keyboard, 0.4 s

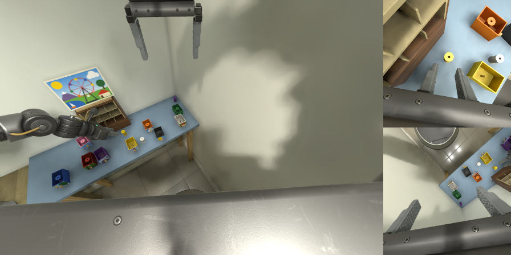R -52 156 317, 0 100 0, -100 0 -6, 110. L -423 593 360, 27 87 41, 84 0 -54, 33. Base. Camera 669, 0 84 55, 100 0 0

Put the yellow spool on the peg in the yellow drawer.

L> d18 f2 w24 i3 q5 l2
